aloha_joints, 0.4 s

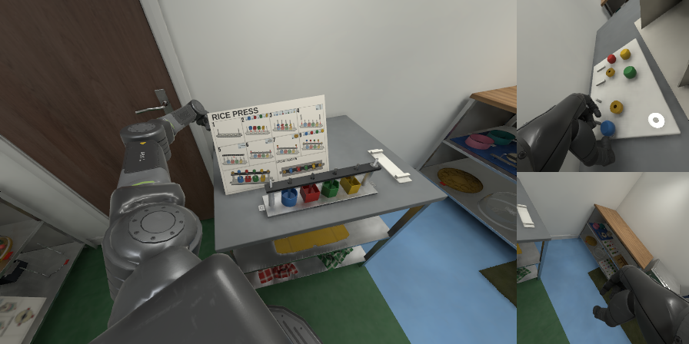R joints 140 71 -104 103 -89 82 -148, 473 -369 324, 1 0 -100, 100 0 1, 12, tips 14 28 125, 15 66 126, 6 43 74, -10 41 66, -22 39 60. L joints 69 82 -75 41 127 -53 -63, 414 753 34, 3 10 -99, -99 11 -2, 24, tips 16 -20 106, 16 -73 107, 6 -44 74, -10 -40 66, -21 -39 60. Torso joints 229. Base. Head 50 41. Camera 96 66 519, 42 58 -70, 76 -64 -8
[1.202, 1.433, -1.307, 0.717, 2.218, -0.924, -1.101, 0.25, 0.016, -0.020, 0.106, 0.016, -0.073, 0.107, 0.006, -0.044, 0.074, -0.010, -0.040, 0.066, -0.021, -0.039, 0.060, 2.452, 1.236, -1.820, 1.797, -1.557, 1.436, -2.586, 0.12, 0.014, 0.028, 0.125, 0.015, 0.066, 0.126, 0.006, 0.043, 0.074, -0.010, 0.041, 0.066, -0.022, 0.039, 0.060, 0.229, 0.000, 0.000, 0.000, 0.874, 0.712]

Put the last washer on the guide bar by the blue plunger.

[1.178, 1.472, -1.276, 0.777, 2.290, -1.098, -1.294, 0.12, 0.017, -0.027, 0.105, 0.017, -0.067, 0.106, 0.006, -0.043, 0.073, -0.010, -0.040, 0.065, -0.021, -0.039, 0.059, 2.452, 1.236, -1.820, 1.797, -1.557, 1.435, -2.586, 0.12, 0.015, 0.028, 0.125, 0.015, 0.066, 0.126, 0.006, 0.043, 0.074, -0.010, 0.041, 0.066, -0.021, 0.039, 0.059, 0.229, 0.000, 0.000, 0.000, 0.872, 0.712]
